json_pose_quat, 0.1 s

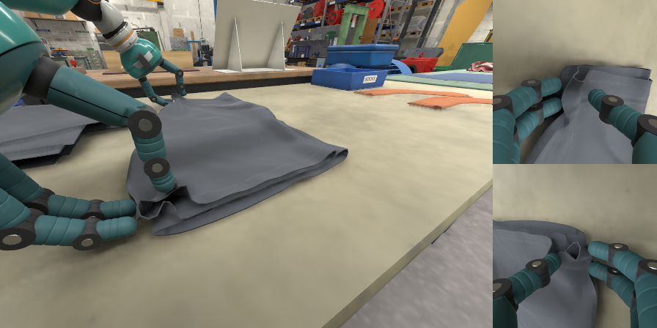R 293 97 33, 27 -44 -86, -45 73 -51, 26, tips 0 -22 146, 12 21 147, -12 21 147. L 707 223 31, 46 -36 -81, 43 -71 55, 26, tips 0 22 146, 12 -21 147, -12 -20 147. Base. Head 2 32. Camera 185 3 133, 85 3 -53, 3 -100 0
{"right": {"position": [0.293, 0.097, 0.033], "rotation": [0.072, -0.261, 0.928, -0.255], "gripper": 0.026, "thumb": [0.000, -0.022, 0.146], "index": [0.012, 0.021, 0.147], "middle": [-0.012, 0.021, 0.147]}, "left": {"position": [0.707, 0.223, 0.031], "rotation": [0.250, 0.909, 0.285, 0.173], "gripper": 0.026, "thumb": [0.000, 0.022, 0.146], "index": [0.012, -0.021, 0.147], "middle": [-0.012, -0.020, 0.147]}, "base": [0.000, 0.000, 0.000], "head": [0.034, 0.558]}

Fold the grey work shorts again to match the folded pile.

{"right": {"position": [0.287, 0.105, 0.032], "rotation": [0.065, -0.263, 0.934, -0.231], "gripper": 0.029, "thumb": [0.000, -0.024, 0.146], "index": [0.012, 0.022, 0.147], "middle": [-0.012, 0.023, 0.147]}, "left": {"position": [0.703, 0.231, 0.029], "rotation": [0.223, 0.917, 0.284, 0.168], "gripper": 0.029, "thumb": [0.000, 0.024, 0.146], "index": [0.012, -0.022, 0.147], "middle": [-0.012, -0.024, 0.147]}}
